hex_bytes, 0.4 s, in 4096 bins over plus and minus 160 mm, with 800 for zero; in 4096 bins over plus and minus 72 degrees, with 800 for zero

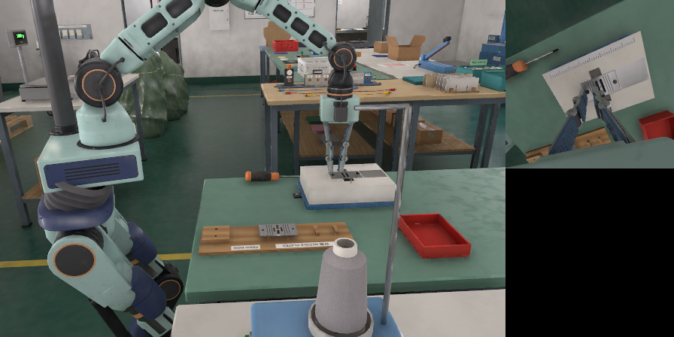R 216 385 1028, 0 100 0, 100 0 -9, 15. Base. Camera 480, -1 36 93, 100 2 0

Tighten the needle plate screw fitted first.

8088EA7EA801803268E42800800800
